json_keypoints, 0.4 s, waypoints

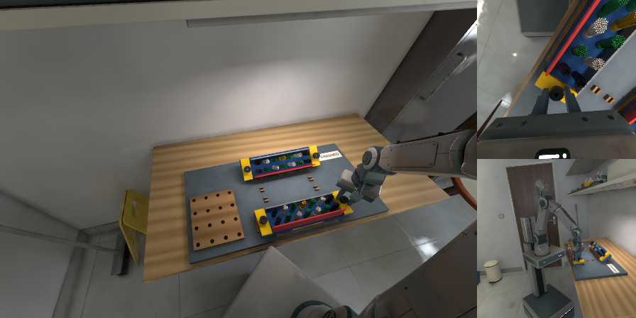R 463 98 75, 0 0 -100, -7 100 0, 29. Base. Head 40 50. Camera -17 200 669, 49 41 -77, 64 -77 0
{"arm": {"points": [463.1, 98.5, 195.4, 464.8, 73.3, 75.5, 461.3, 122.7, 75.3]}, "base": [0.0, 0.0, 0.000], "head": [0.699, 0.877]}

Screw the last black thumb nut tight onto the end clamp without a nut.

{"arm": {"points": [462.6, 98.4, 195.4, 462.2, 87.8, 75.4, 462.9, 107.8, 75.4]}}
